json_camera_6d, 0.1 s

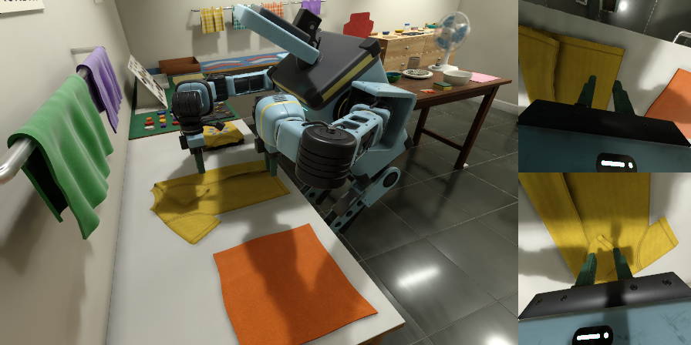R -190 -17 867, 8 87 48, 33 43 -84, 31. L 38 -10 857, 5 82 56, 34 52 -79, 31. Base. Camera 1349, -5 -82 -56
{"right": {"position": [-0.190, -0.017, 0.867], "rotation": [0.940, -0.226, 0.254, 0.330, 0.432, -0.839], "gripper": 0.031}, "left": {"position": [0.038, -0.010, 0.857], "rotation": [0.940, -0.232, 0.250, 0.337, 0.517, -0.787], "gripper": 0.031}, "base": [0.000, 0.000, 0.000]}

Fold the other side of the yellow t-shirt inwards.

{"right": {"position": [-0.176, -0.029, 0.886], "rotation": [0.940, -0.229, 0.252, 0.333, 0.462, -0.822], "gripper": 0.031}, "left": {"position": [0.039, 0.006, 0.832], "rotation": [0.940, -0.238, 0.246, 0.336, 0.509, -0.792], "gripper": 0.031}, "base": [0.000, 0.000, 0.000]}
